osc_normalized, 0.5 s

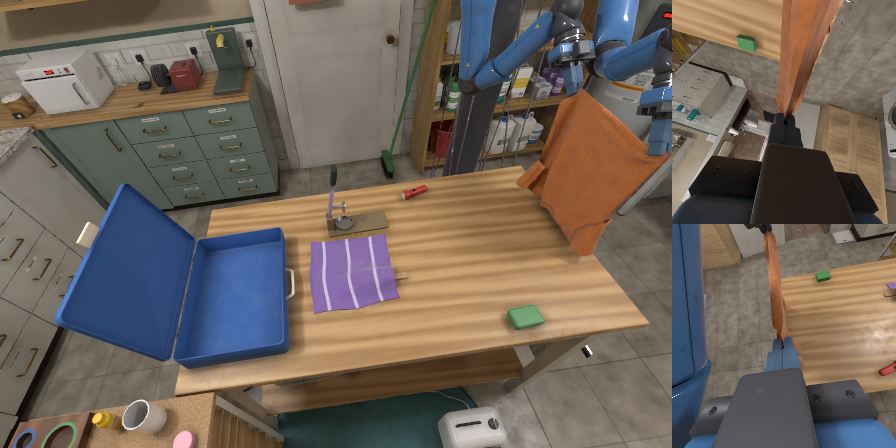R 427 -53 376, 74 -3 -67, -1 -100 3, 3. L 713 -52 378, 60 -17 -78, 6 98 -17, 3. Base. Camera 1177 -784 837, -66 2 -75, 13 99 -8

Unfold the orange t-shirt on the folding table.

[0.002, -0.230, -0.255, 0.026, 0.240, 0.004, 0.98, 0.003, -0.229, -0.267, 0.053, 0.032, 0.023, 0.97, 0.000, 0.000, 0.000]
